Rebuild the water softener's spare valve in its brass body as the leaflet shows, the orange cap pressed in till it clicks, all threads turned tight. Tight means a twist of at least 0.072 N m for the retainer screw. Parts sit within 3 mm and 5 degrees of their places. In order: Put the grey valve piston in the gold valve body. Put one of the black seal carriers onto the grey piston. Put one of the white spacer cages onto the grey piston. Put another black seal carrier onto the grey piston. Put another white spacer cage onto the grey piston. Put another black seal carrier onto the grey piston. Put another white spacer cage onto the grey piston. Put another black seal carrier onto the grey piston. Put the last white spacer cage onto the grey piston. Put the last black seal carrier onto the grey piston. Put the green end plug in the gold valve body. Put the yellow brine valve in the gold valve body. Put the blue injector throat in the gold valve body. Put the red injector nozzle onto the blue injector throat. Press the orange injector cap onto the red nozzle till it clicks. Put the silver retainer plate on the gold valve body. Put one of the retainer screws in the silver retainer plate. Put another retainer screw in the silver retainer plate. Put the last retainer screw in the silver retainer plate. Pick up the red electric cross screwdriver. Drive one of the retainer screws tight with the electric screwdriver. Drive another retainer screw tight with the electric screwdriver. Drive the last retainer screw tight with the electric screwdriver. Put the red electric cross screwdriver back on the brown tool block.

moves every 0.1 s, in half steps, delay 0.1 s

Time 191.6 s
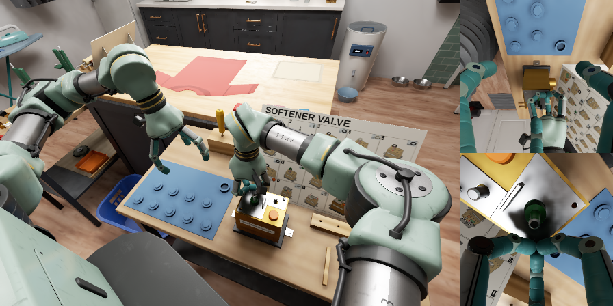C546 R503633340500600500402500520003t500491632i508505632m491506633e546565285 L462603349526596489489514598109t500563647i554469647m445469647e381567364

hold
R500500496i496499498m505498496
R500502496
hold
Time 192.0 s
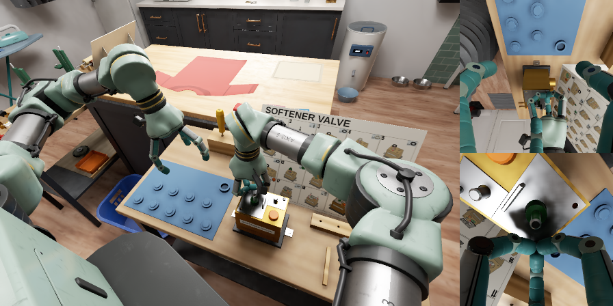C546 R503633340500600500402500520003t500491632i508505632m492506633e546565285 L462603349526596489489514598109t500563647i554469647m445469647e381567364

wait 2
R500498496
hold
Rm504498497
Rt500501499i499500499m501499499
R500496496t500499500i501500500m499500500
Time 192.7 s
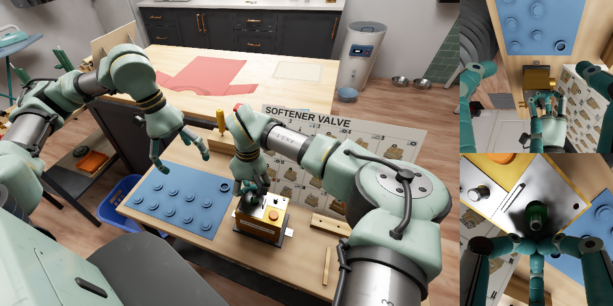C546 R503633340500600500402500520003t500491632i508505632m491506632e546565285 L462603349526596489489514598109t500563647i554469647m445469647e381567364

Rt500497500i502501500m498501500
R500498496t500496500i504502500m497502500
Rt500493500i507504500m494504500
R500494496t500494500m495503500
R500474496
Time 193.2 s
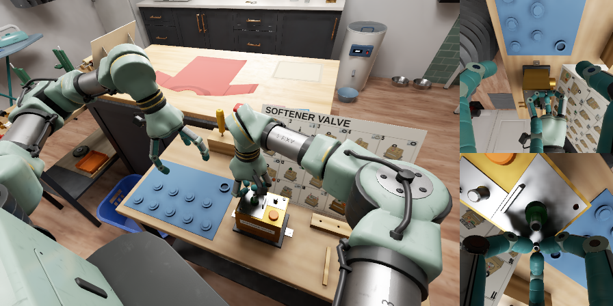C546 R503633340500600500402500520013t500485632i512508632m487508632e546565285 L462603349526596489489514598109t500563647i554469647m445469647e381567364

R502454496
R510440493m499500500
R525442487498498500500
R551458481500494500500
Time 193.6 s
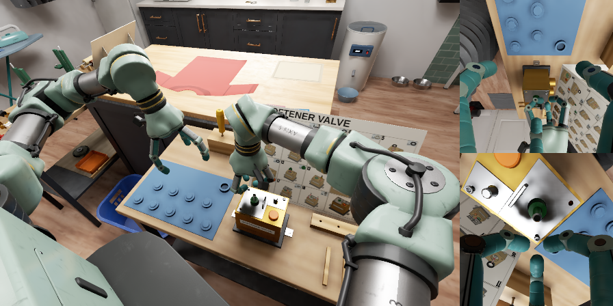C546 R504627340500600501402500520019t500482632i515509632m485509632e547561284 L462603349526596489489514598109t500563647i554469647m445469647e381567364

R576480472500490500500
R600500464500488500500
R617514457500486500500
R625526455500486500500
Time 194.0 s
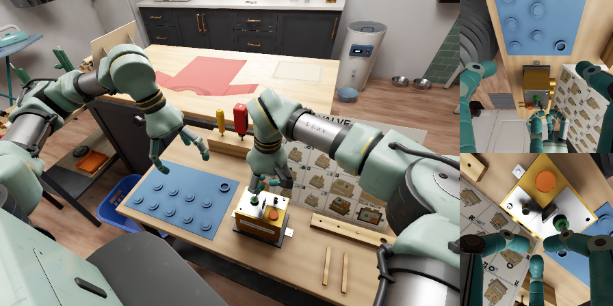C546 R517624336500600500401500515019t500482632i515509632m485509632e554557279 L462603349526596489489514598109t500563647i554469647m445469647e381567364

R625536455500484500500
R621544455500484500500
R619550457500484500500
R617556459500484500500
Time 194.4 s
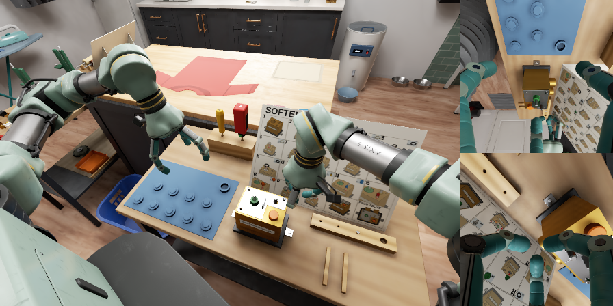C546 R538630329500600500400500505019t500482632i515509632m485509632e566559267 L462603349526596489489514598109t500563647i554469647m445469647e381567363

R617560459500486500500
R615562458500486500500
R615560458500486500500
R611560458500484498500
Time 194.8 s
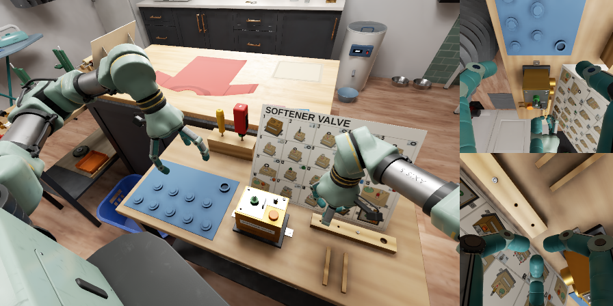C546 R557640323499600500400499497019t500482632i515509632m485509632e573565256 L462603349526596489489514598109t500563647i554469647m445469647e380567363

R604554462500486498500
R586544469500488498500
R563532476500492500500
R535518484
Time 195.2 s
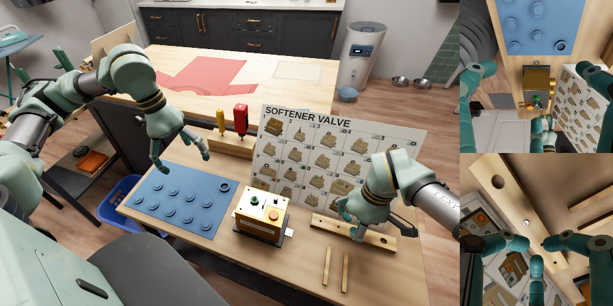C546 R574650317500600500401500489019t500482632i515509632m485509632e577570249 L462603349526596489489514598109t500563647i554469647m445469647e380567363

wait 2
R500496498
hold
R500500498
R502512498
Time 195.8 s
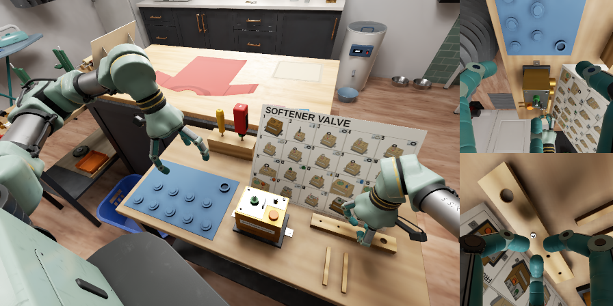C546 R577651316500600500401500487019t500482632i515509632m485509632e577571248 L462603349526596489489514598109t500563647i554469647m445469647e380567363

R506528498
R506538498
R502538496
R500526498
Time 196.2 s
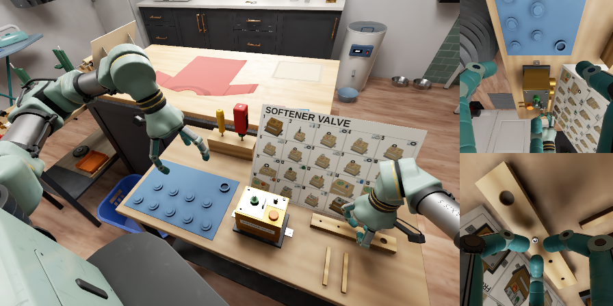C546 R578655316500600500401500488019t500482632i515509632m485509632e577573249 L462603349526596489489514598109t500563647i554469647m445469647e380567363

hold
hold
hold
hold
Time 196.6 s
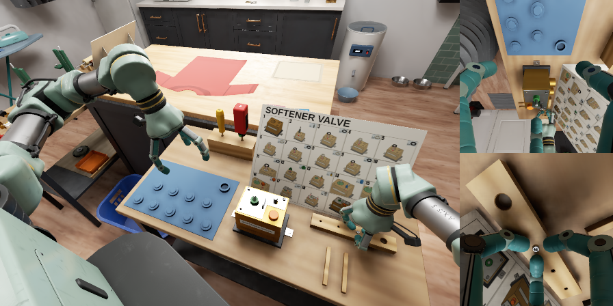C546 R578659316500600500401500488019t500482632i515509632m485509632e576576249 L462603349526596489489514598109t500563647i554469647m445469647e380567363

hold
hold
R498500498t500499501
Ri501500501m499500501
hold
hold
Rt500505500i496497500m504497500
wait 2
Rt500504500i496498500m504498500
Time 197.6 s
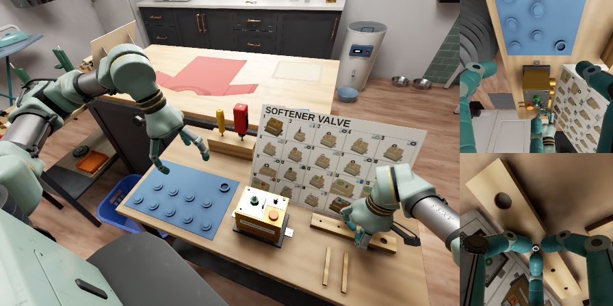C546 R578659316500600500401500487012t500486632i512507632m488507632e576576249 L462603349526596489489514598109t500563647i554469647m445469647e380567363

Rt500504500i496498500m504498500
Ri496498500
Rt500504500i496498500m504498500
Rt500500499i499499499m501499499
Rt500502498i496498497m504498497
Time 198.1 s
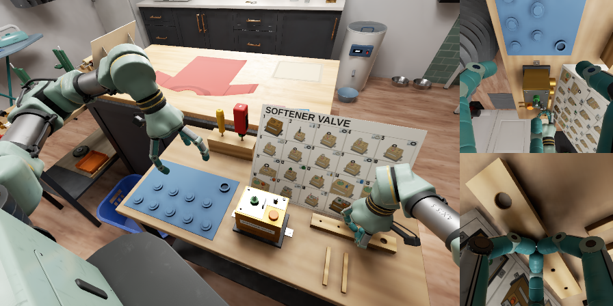C546 R578659316500600500401500487004t500490633i509505633m491505633e576576249 L462603348526596489489514598109t500563647i554469647m445469647e380567363

hold
R498488496
R492468496
R476448499500504500500
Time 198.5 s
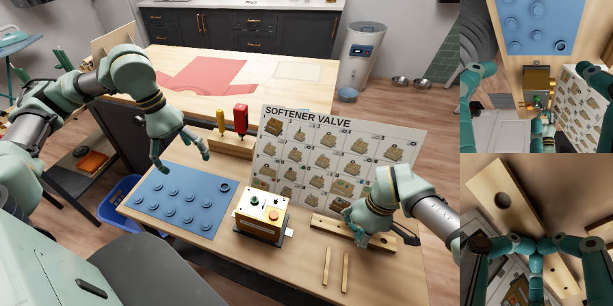C546 R578658316500600500401500487003t500490632i508505632m492505632e576576249 L462603349526596489489514598109t500563647i554469647m445469647e380567363

R450432503500514500500i496498497m504498497
R417426507500522500500t500503498
R393426510500528500500i495497496m505497496
R379428511500530500500
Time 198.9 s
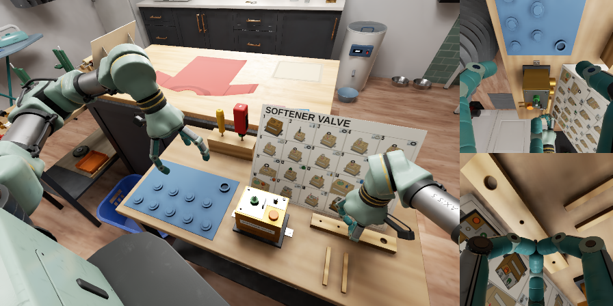C546 R569648317500600500400500496003t500490632i508505632m492505632e577570249 L462603348526596489489514598109t500563647i554469647m445469647e380567363

R375430511500532500500
R373430513500532500500
R373432511500532500500
R373432513500532502500
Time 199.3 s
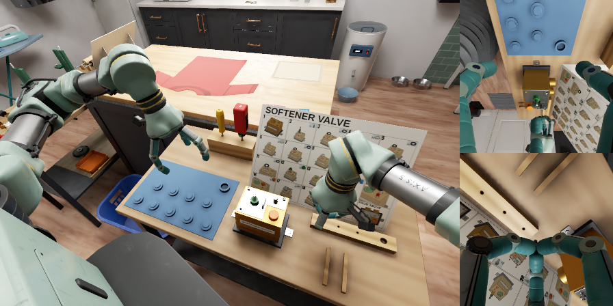C546 R548636319500600500401500514003t500490632i508505632m492505632e575564254 L462603349526596489489514598109t500563647i554469647m445469647e380567363

R377436511500530502500
R389444510500528502500
R407456507500524500500
R426470506500522500500
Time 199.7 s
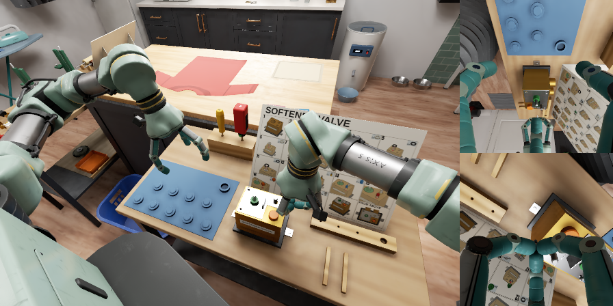C546 R528626322500600500405500531003t500490632i508505632m492505632e569560263 L462603349526596489489514598109t500563647i554469647m445469647e380567363

R436476504500520500500
R430484506500520502500
R411488507500522502500
R401494508500522502500
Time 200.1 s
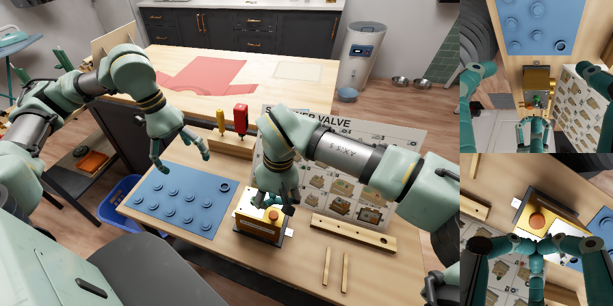C546 R516622323500600500409500542003t500490632i508505632m492505632e563559270 L462603349526596489489514598109t500563647i554469647m445469647e381567364

R409496507500520500500
R428504504500516500500
R444512503502514500500
R460524502502510500500
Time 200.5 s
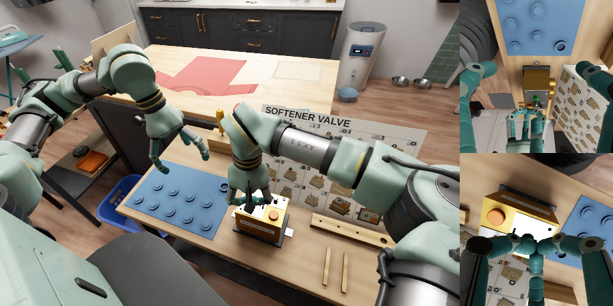C546 R501623325500600500415500552003t500490632i508505632m492505632e555561278 L462603349526596489489514598109t500563647i554469647m445469647e381567363

R474536501
R486536497
R494524498
hold
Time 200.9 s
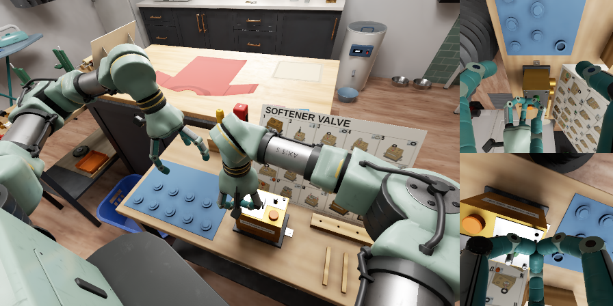C546 R497628325500600500417500555003t500490632i508505632m492505632e551565281 L462603349526596489489514598109t500563647i554469647m445469647e381567364

hold
hold
R498504496
R498512496
R498516498
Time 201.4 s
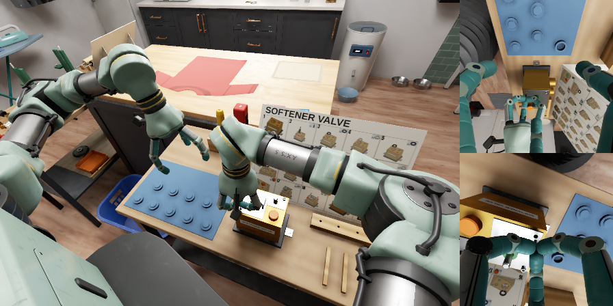C546 R496629325500600500417500555003t500490632i508505632m492505632e551566281 L462603349526596489489514598109t500563647i554469647m445469647e381567364

R500514498i496496497m504496497
R500510498
R500508496
hold
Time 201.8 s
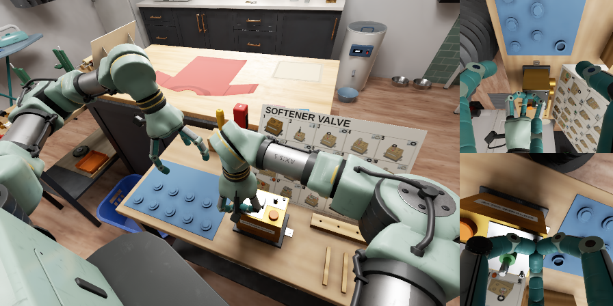C546 R496632325500600500417500555003t500490632i508504632m492504632e551568281 L462603349526596489489514598109t500563647i554469647m445469647e381567364

R500502496
hold
hold
hold
R500500496
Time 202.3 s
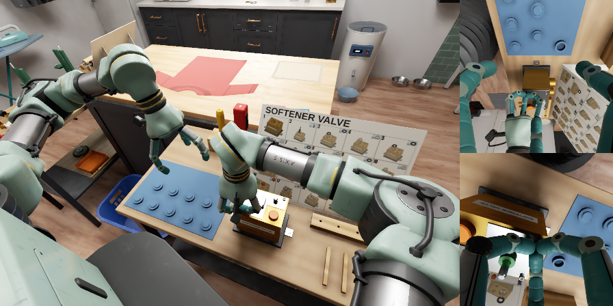C546 R496633325500600500417500555003t500490632i508504632m492504632e551569281 L462603349526596489489514598109t500563647i554469647m445469647e381567364

R500502496
hold
hold
R500500496
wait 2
R500498496t500502498i498499498m502498498 L513496515502496502500t500491500i494504500m506503500
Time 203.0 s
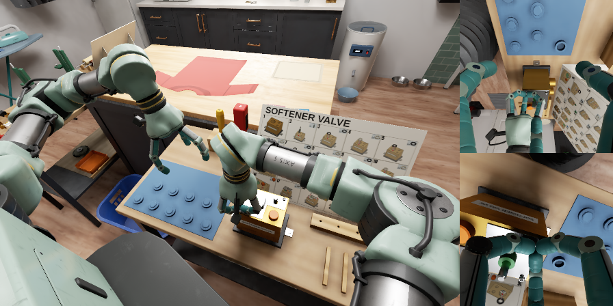C546 R496634325500600501417500555003t500490632i508504632m491504632e551569281 L462603349526596489489514598109t500563647i554469647m445469647e381567364

Rt500500501i499500500m501500500 L528494538502488506500t500487500i490505500m509505500
Rt500498500i501501500m499501500 L550492569501480510500i490505500m509505500
Rt500497500i503502500m497502500 L565492590501472514500i490505500m510506500
Rt500495500i504502500m496502500 L574492604503468516500t500497500i496502500m508505500
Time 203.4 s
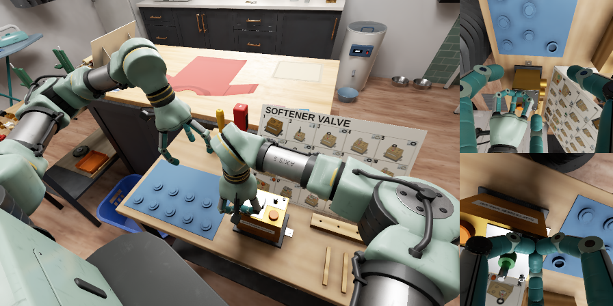C546 R496634325500600500417500555004t500489632i508504632m491504632e551569281 L467603356523597491482514597088t500551647i545473647m454473647e385566365

R500494498t500491500i509505500m492505500 L578490611503466516500t500497500i496503500m504502500
R500472496t500484502i515509501m486509501 L580490613505466516500t500495500i497502500m503502500
R502450496t500481504i520512507m480512507 L580490615505466516500t500500499i492505499m507504499
R512432493500496500500t500480511i523514514m477514514 L580490615505466516500t500498500i498501500m502501500
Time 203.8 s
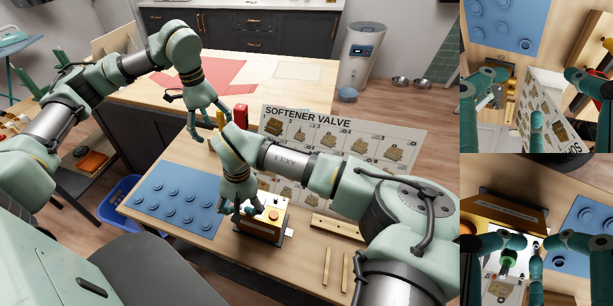C546 R496632325500600500417500555029t500476633i519510632m481511633e551569281 L480602376515599495462510592077t500546647i540477647m460477647e402563369

R527430489502490502500t500473513i521512512m479512512 L578490613505466516500t500496499i496502499m504502499
R545442483504478504500t500475509i520512507m479512507 L574490604503468516500t500498500i502499500m498499500
R559456477508468504500t500480503i518511503m483510502 L569490596503470514500
R572466474508460504500 L560490580503476512500
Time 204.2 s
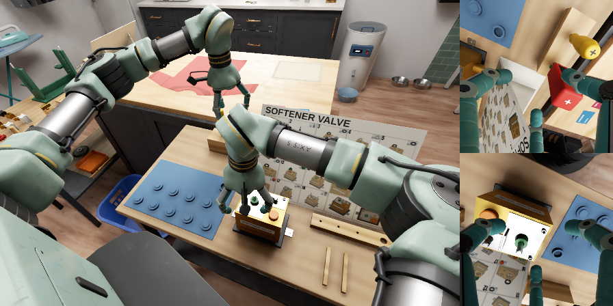C546 R501621324499600502413498549089t500446647i545525646m455526646e554561278 L492601395505600498445505583071t500544646i537478646m463479646e423556369

R582470473510456505500 L546492565506480508500
R588472471510454507500t500497500 L528494542506486506500
R592472469510452507500
R592472469510452507500 L502496504
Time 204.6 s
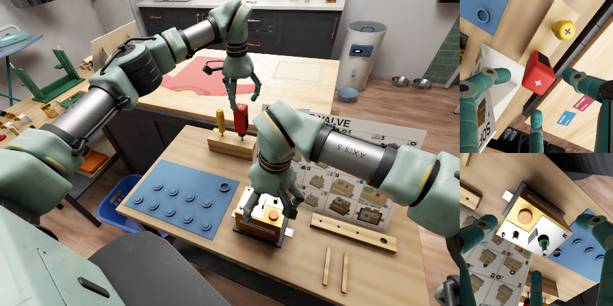C546 R515617320494600506403493525109t500438646i554531647m446531646e565557268 L500600406500600499435501576073t500545646i539478646m461478647e442551364

R592470469510452505500
R592472471510452505500
R594472471510452505500
R594474469510452507500
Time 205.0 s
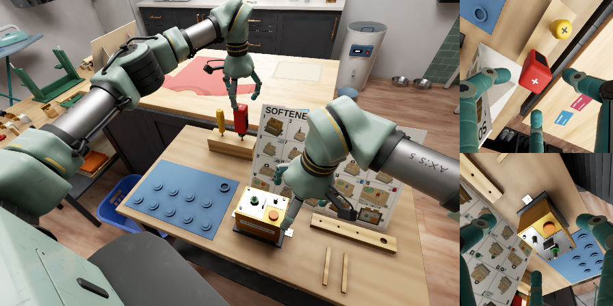C546 R530612316489599510401489496109t500437647i555532647m446531646e575554253 L500600407500600500435500576073t500545646i539478646m461478647e444550363

R594472469510450507500
R594472469512450507500
R594472471512450507500
R592472471510452507500
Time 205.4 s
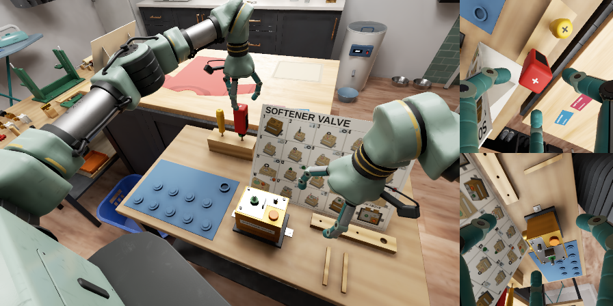C546 R546608311482598512406486468109t500437647i555532647m446531646e581552239 L500600407500600500435500576073t500545646i539478646m461478647e444550363

R588472473510454505500
R575476476508460504500
R559482481508468502500
R537488488504480502500
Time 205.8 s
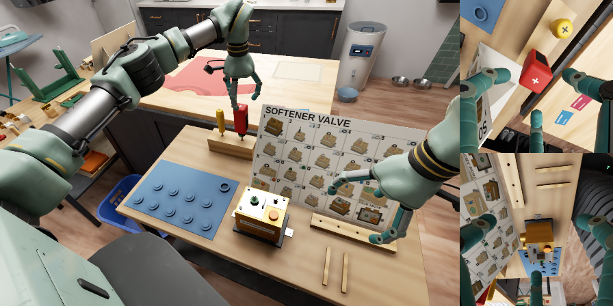C546 R561604307475596511418485444109t500437647i555532647m446531646e584550230 L500600407500600500435500576073t500545646i539478646m461478647e444550363

hold
R502494496500496500500
hold
hold
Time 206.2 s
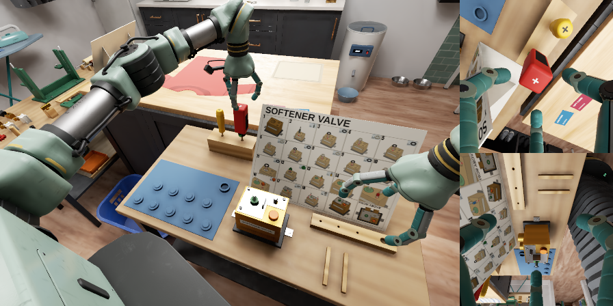C546 R565603306474596511422486439109t500437647i555532647m446531646e584549229 L500600407500600500435500576073t500545646i539478646m461478647e444550363

hold
hold
R498498500
L494498496
R496498500
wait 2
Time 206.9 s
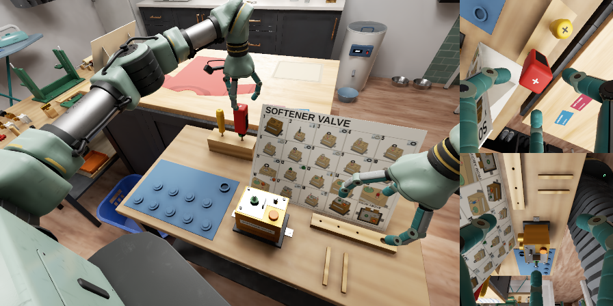C546 R564603306474596511422486439109t500437647i555532647m446531646e584549229 L500600407500600500435500576073t500545646i539478646m461478647e444550363

hold
L496500496500502500500
L496514494498506500500
L498532494498510502500
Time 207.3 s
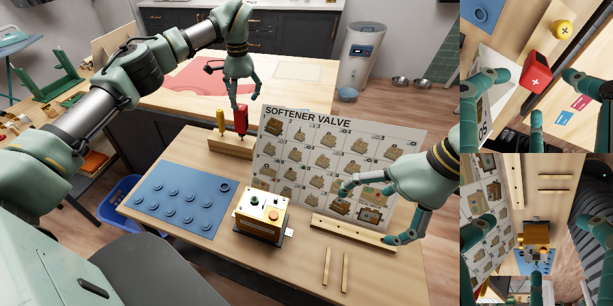C546 R564603306474596511422486439109t500437647i555532647m446531646e584549229 L500600406500600500435500576073t500545646i539478646m461478647e444551364

L498554494498510502500
L498570494
L496582496
L494586496
